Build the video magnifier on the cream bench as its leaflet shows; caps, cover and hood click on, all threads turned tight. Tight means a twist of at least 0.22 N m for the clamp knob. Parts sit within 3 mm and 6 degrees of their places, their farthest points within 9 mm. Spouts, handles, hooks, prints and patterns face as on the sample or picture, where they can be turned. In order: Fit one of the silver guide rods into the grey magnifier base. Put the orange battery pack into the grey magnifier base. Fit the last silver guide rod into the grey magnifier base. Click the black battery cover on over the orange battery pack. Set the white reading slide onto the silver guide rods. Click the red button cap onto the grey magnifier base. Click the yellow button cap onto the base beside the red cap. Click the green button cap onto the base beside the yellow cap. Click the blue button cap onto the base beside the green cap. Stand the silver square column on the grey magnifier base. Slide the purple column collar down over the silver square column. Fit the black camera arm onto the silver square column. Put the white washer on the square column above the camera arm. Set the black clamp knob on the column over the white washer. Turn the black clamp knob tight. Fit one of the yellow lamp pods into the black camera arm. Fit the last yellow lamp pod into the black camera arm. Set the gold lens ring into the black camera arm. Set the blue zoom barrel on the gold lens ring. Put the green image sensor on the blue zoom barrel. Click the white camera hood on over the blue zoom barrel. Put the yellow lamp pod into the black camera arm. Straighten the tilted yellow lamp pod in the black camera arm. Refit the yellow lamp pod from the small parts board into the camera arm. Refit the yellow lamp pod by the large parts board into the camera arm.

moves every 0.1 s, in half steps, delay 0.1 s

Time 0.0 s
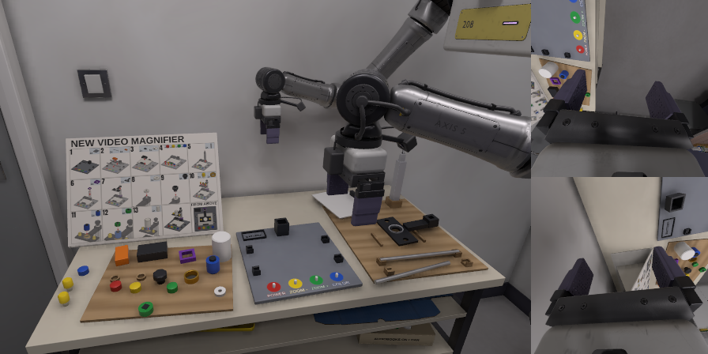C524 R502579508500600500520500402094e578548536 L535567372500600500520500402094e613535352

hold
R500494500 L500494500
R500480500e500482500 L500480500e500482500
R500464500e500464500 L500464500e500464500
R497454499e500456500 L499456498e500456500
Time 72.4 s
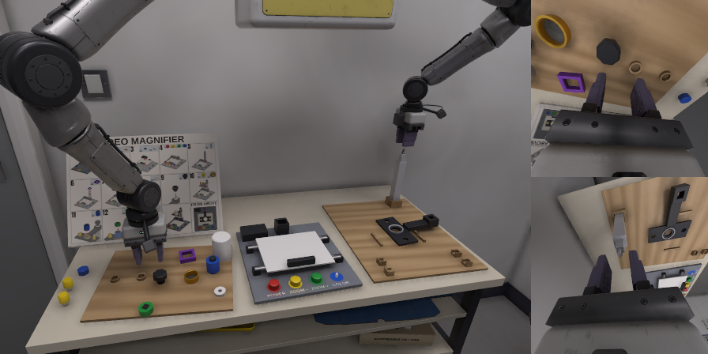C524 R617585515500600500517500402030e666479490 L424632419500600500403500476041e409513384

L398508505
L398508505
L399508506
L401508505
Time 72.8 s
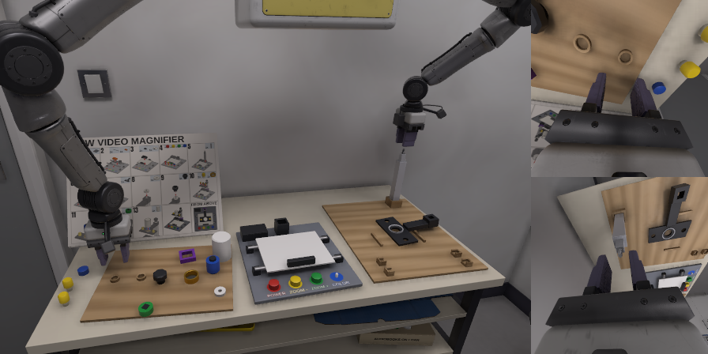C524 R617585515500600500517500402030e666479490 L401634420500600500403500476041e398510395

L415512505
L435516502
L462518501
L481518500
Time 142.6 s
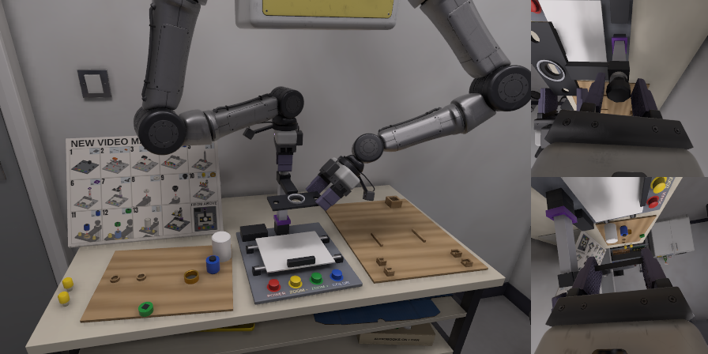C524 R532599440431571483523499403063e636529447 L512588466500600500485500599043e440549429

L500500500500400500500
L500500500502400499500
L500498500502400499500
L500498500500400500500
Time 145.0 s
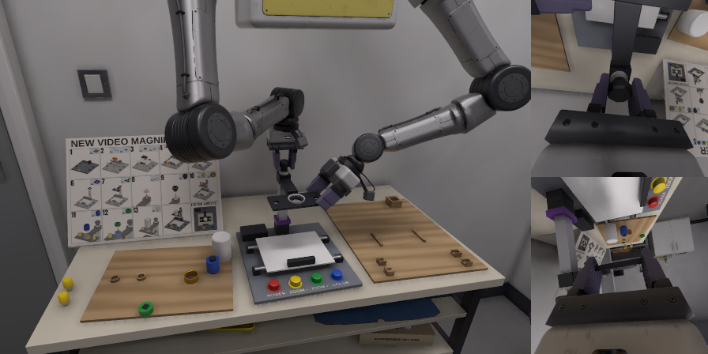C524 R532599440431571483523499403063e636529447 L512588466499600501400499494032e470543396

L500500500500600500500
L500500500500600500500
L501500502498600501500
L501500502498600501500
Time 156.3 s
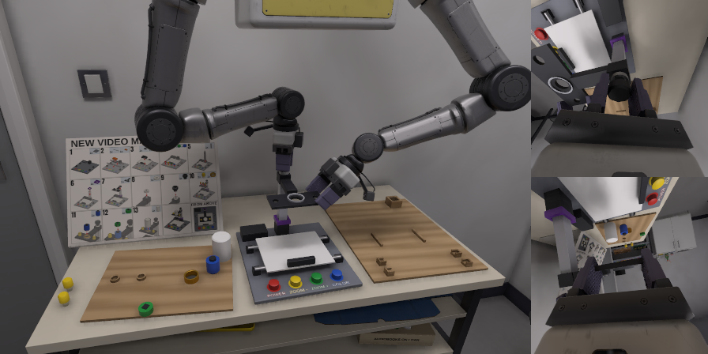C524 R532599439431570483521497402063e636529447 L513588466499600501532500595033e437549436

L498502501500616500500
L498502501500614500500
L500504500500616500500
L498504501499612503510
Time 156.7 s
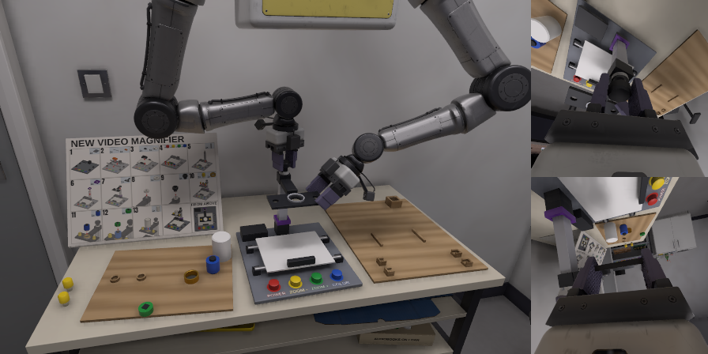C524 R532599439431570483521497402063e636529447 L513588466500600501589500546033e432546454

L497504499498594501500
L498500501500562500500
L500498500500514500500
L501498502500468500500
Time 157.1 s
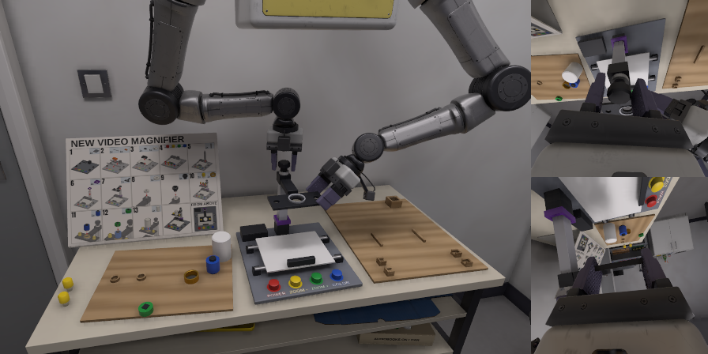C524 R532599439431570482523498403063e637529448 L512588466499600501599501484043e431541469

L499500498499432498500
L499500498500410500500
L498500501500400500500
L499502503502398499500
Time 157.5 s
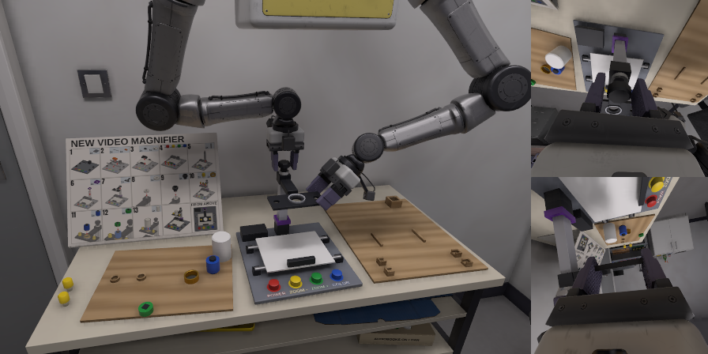C524 R532599439431570482523498403063e636529448 L512588466500600500596500528043e431544459

L498500501502400499500
L500500500500400500500
L500500500500400500500
L500500500500400500500
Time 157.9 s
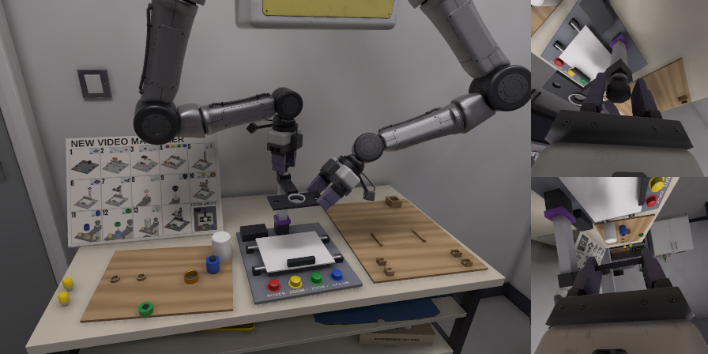C524 R532599439431570482523498403063e636529448 L512588466500600500549500587043e435548442

L499500503501400502500
L499500503501400502500
L500500500502400499500
L500500500502400499500
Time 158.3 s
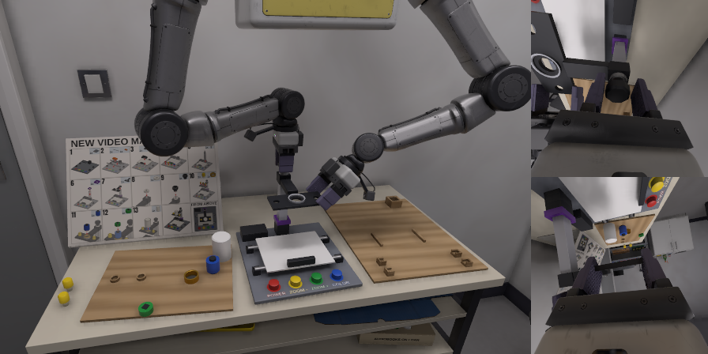C524 R532599439431570482523498403063e636529448 L512588466499600500475500597043e442550425

L500500500500400500500
L501500502500400500500
L499500503503400501500
L498500501503400501500
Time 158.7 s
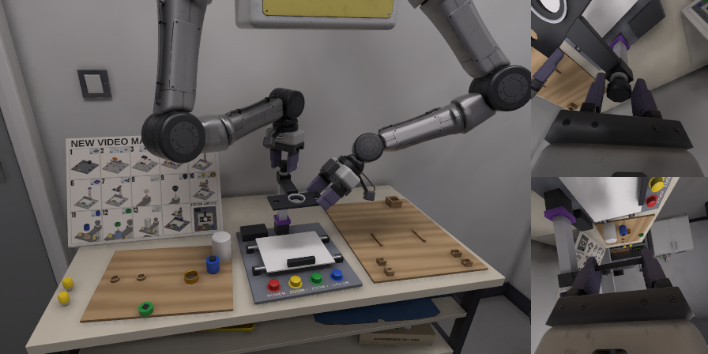C524 R532599439431570482523498403063e636529448 L513588466500600500415500552043e454548409

L500498500500398500500
L500498500500400500500
L499500503502400499500
L499500503502404499484
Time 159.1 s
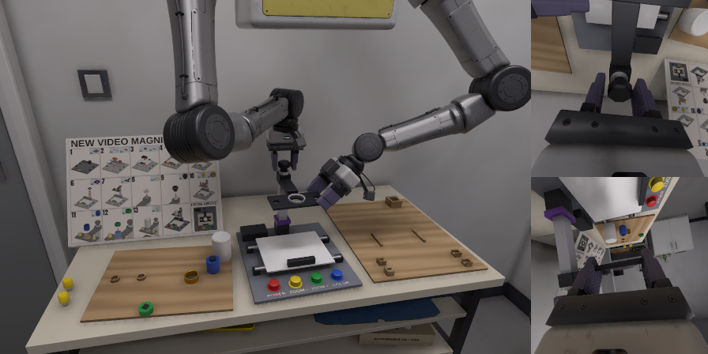C524 R532599439431570482523498403063e636529448 L512588466500600500402500478043e471543395

L500500500500422500500e565470472
L500500500501444502500
L498500501501470502500
hold
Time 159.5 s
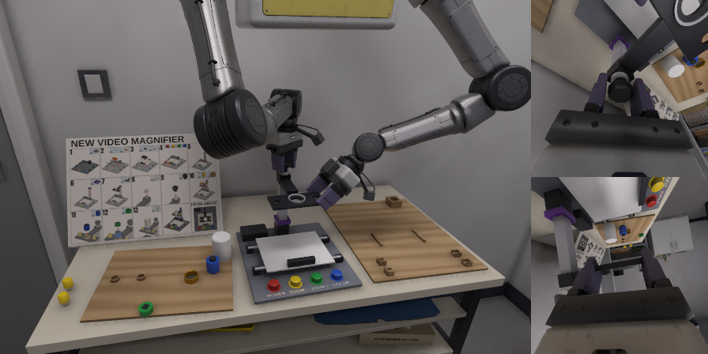C524 R532599439431570482523498403063e636529448 L512588466499600500432500427033e486536388

R498500501500500500500 L498500501500500500500
hold
L500500500500500500492
hold
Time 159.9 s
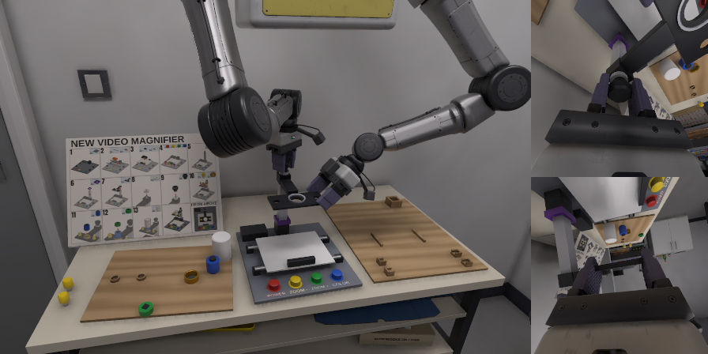C524 R532599439431570482523498403063e636529448 L512588466499600500434500425032e487536388

hold
L500500500500502500500
L500500500500510500500
L500500500500520500500
L500500500500528500500
L500500500500530500500
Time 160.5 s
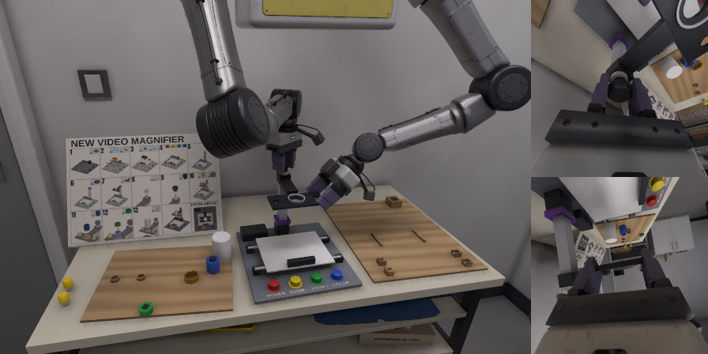C524 R532599439431570482522497403063e636529447 L512588466499600500430500428032e486536389

L501500497500524500500
L501500497500518500500
hold
hold
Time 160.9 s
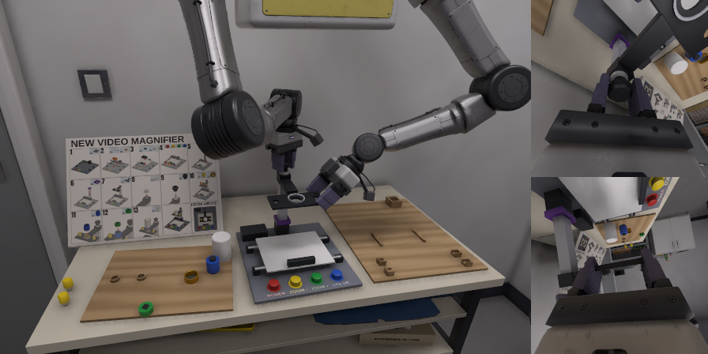C524 R532599439431570482522497402063e636529447 L512588466499600501425500434032e484537389

hold
L499500496500506500511
L499500496500502500500
L501500497497502499500
R501500502
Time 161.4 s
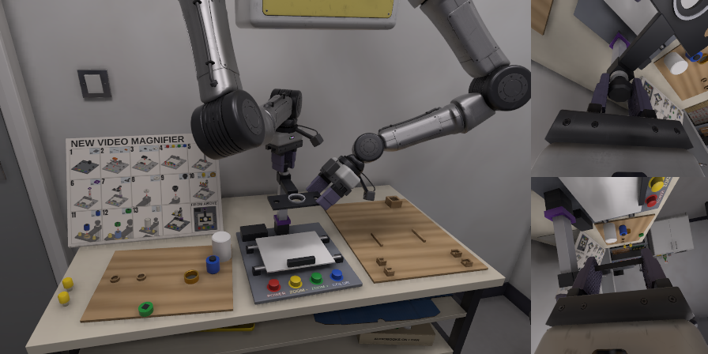C524 R532599439431570482523498403063e636529448 L512588466499600501426500433032e484537389

R502500503500496500500
R506500506500494500500
R508502505502492499500
R508502505503492501500
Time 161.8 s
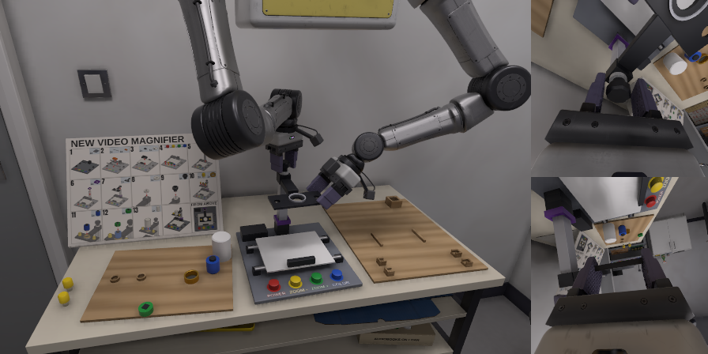C524 R533599440432570480525497403063e637529450 L512588466499600500425500434043e484537389

R507502503503492501500
R507502503503492501513
hold
hold
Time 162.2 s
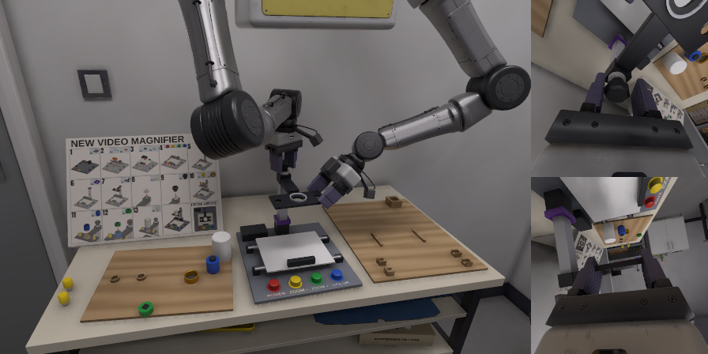C524 R533599441432570479526497404063e637529452 L512588465499600500425500434043e484537389

hold
hold
hold
L499498498
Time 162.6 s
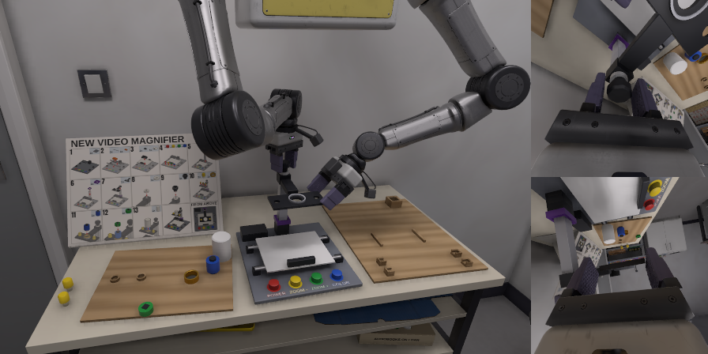C524 R534599441432570478528498404076e638529453 L512588466500600500425500434043e484537389

L500484500
L500468500
L493454497
R499500498 L479448490500502500500
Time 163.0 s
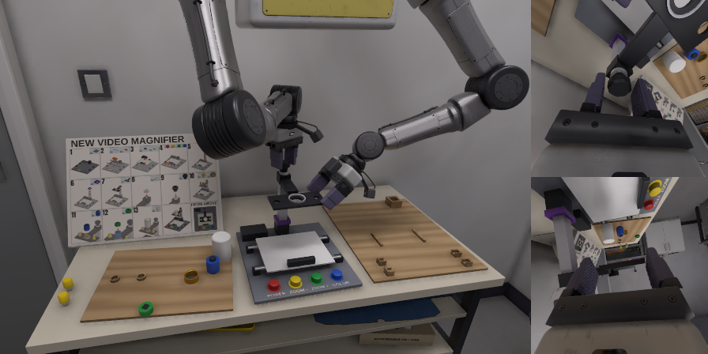C524 R534599441432570478529498404076e638529454 L512585466499600500425500434043e484537389

L451466477500506500500
L422490465500508500494e428490463
L406512459500510500500e408484458
L403528458500510500500e403476458
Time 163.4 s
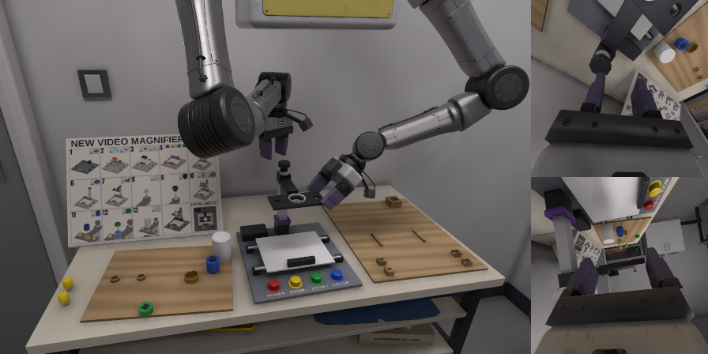C524 R534599441432570478529498404076e638529454 L502578461500600500423500437043e477535383

L408538458500510500500e403470461
R503498501 L408540458501510502500e403464465
R509490503 L405540457500510500500
R518480505 L406542459500510500500
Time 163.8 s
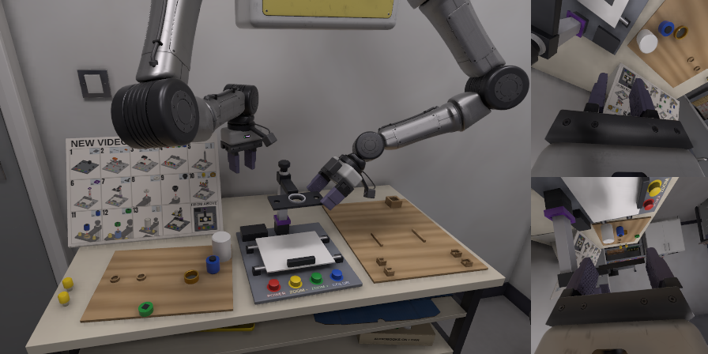C524 R534599441432570478529498404076e638529454 L481585451500600501418500443037e455528374

R532466508 L408542458500510500500
R540456510 L409540456498510501500
R534458509 L408540458498510501500
R528468506 L406542459500510500500
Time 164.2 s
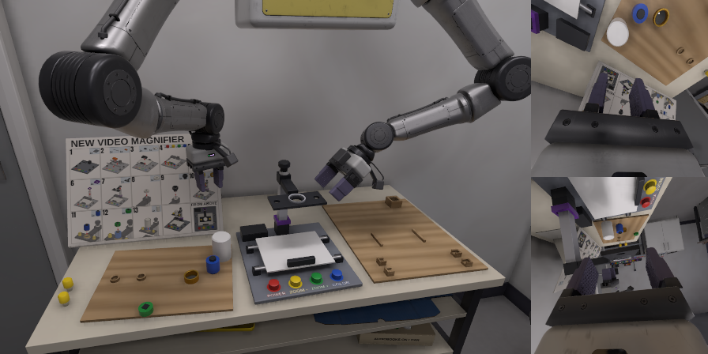C524 R540592442432570478529498404076e645523456 L461594442500600500414500450037e436518370

R540480507 L406540459500510500500e426454503
R565488508 L408540458500508500500e430456510
R586494511 L409542459500508500500
R593500511 L408542458500510500500
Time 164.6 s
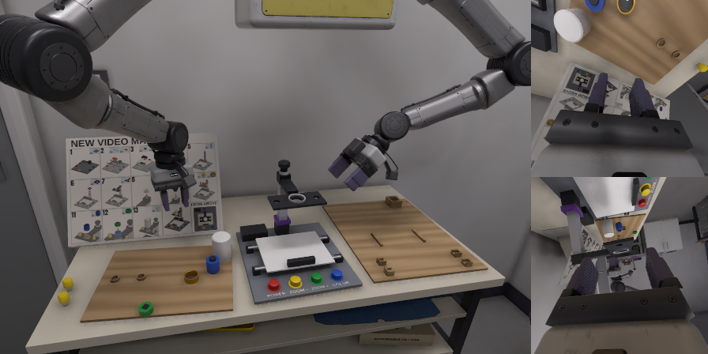C524 R550587444432570478529498404076e653514460 L440603433500600500410500456037e420508371

R583508510 L408540458500510500500
R565512508 L409540459500510500500
R539516505 L406540459498510501500
R519518504 L408540458498510501500
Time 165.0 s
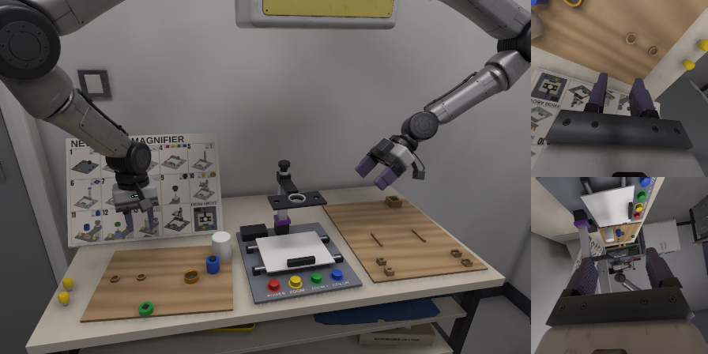C524 R568588446432570478529498404076e660502469 L420613423500600500407500463037e408501375

L409542456500510500500
R502504499 L408542458500510500500
L409542459500510500500
L414542460500508500500
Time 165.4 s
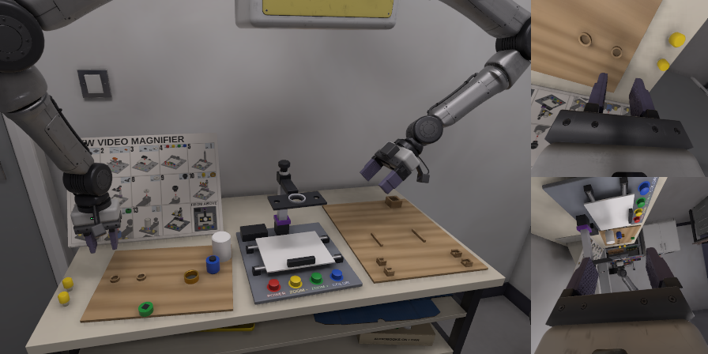C524 R571590447432570478529498404076e660502470 L399622414500600500405500470037e399500384

L432538468500506500500
L449532476500506500500
L460528483498504501500
L472524487498502501500
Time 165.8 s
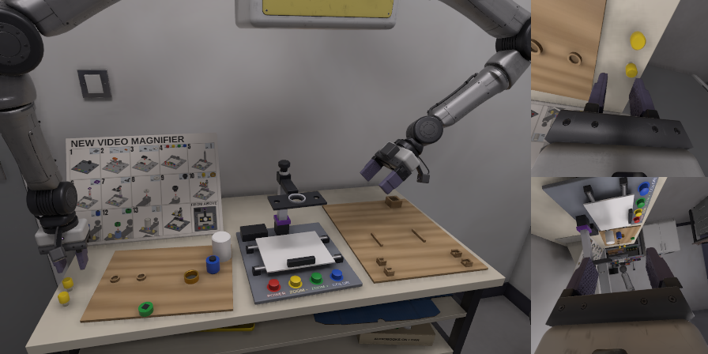C524 R571590446432570478529498404076e660502470 L384630407500600500403501476037e392503396

L487516492
L497508495
hold
hold
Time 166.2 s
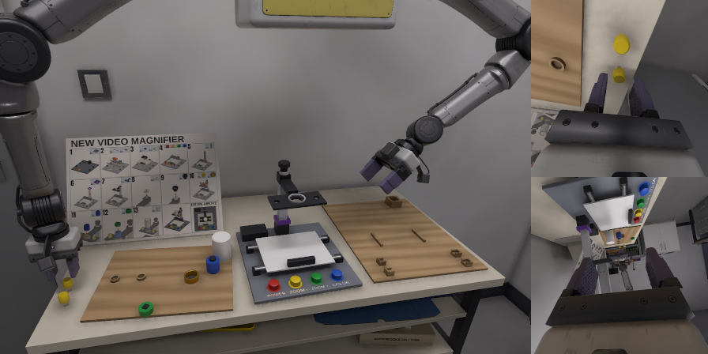C524 R571590446432570478529498404076e660502470 L380634405500600500403500476037e392507400

hold
hold
L501510502
L501520504
L502530503
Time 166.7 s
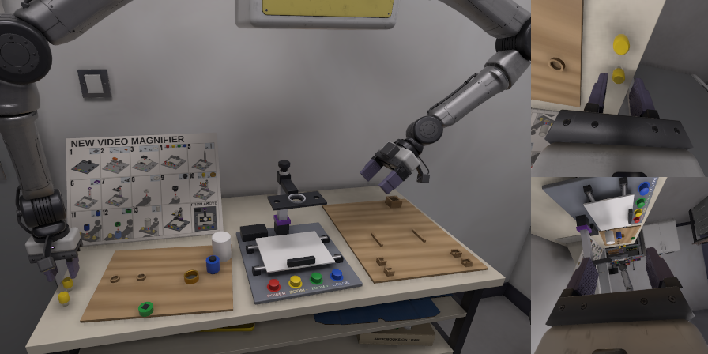C524 R570590446432570478529498404076e660502470 L379634405500600500403500476037e393508400

L501536502
L500530500
L500518500
L497508499
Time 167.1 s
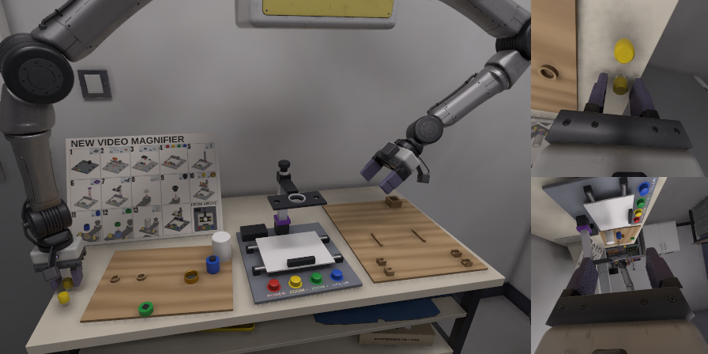C524 R571590446432570478529498404076e660502470 L380641406500600500403500476037e400516399

hold
hold
L500500500500502500480
hold
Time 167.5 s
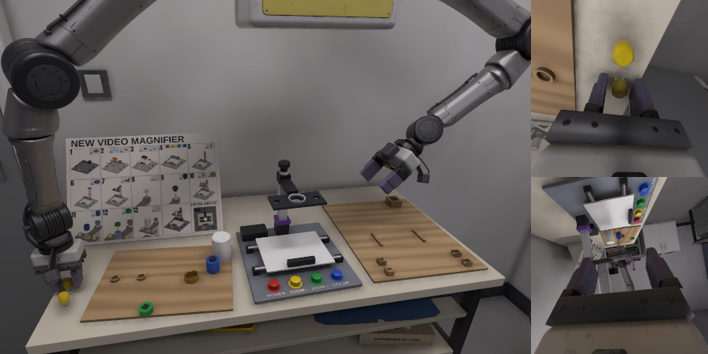C524 R571590446432570478529498404076e660502470 L380642406500600500403500476037e401517400

hold
hold
hold
hold
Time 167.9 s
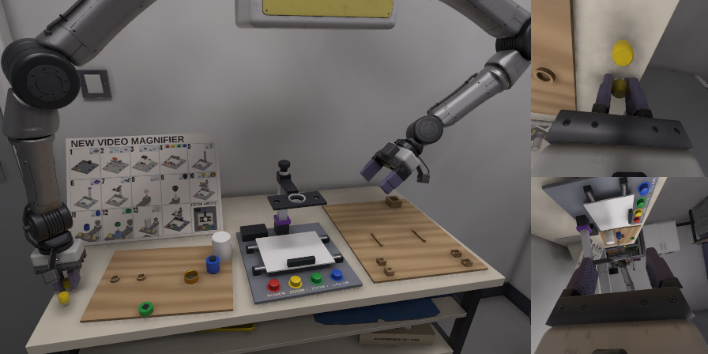C524 R571590446432570478529498404076e660502470 L380642406500600500403500477021e401517400

L500498500
L503486501500500500495
L506476501
L511474502
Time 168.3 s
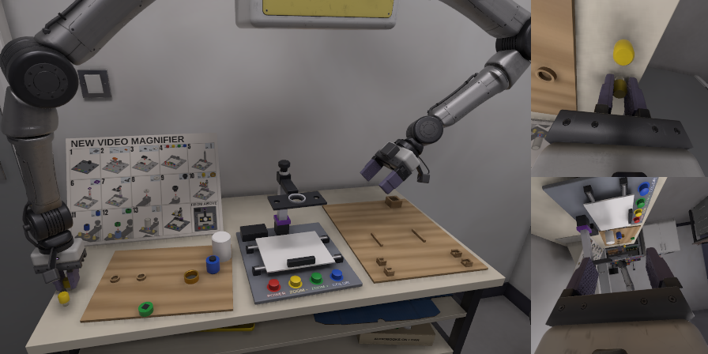C524 R571590446432570478529498404076e660502470 L380641406500600500403500477020e400516399

L525476505
L533478507
L534480509
L549476506
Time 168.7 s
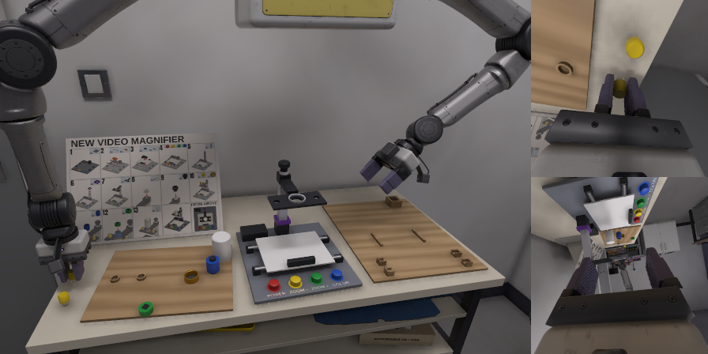C524 R570590447432570478529498404076e660502470 L384636407500600500403500478020e394509400

L568468516e521478444
L581462519
L590462520
L594462520
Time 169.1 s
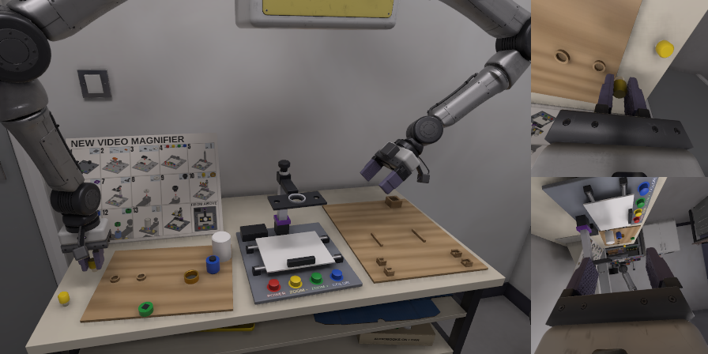C524 R570590446432570478529498404076e660502470 L398629410500600499403500477020e399504387

L598462522
L599462524
L598464522
L600464521
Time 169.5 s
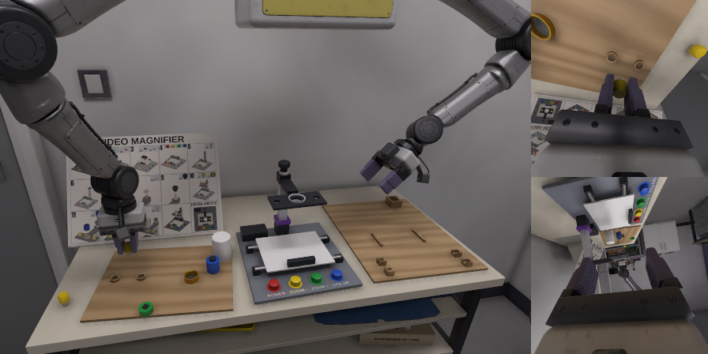C524 R570590446432570478529498404076e660502470 L419620415500600500403500477020e408503376

L600462521
L600462521
L598464522
L598464522502500499500
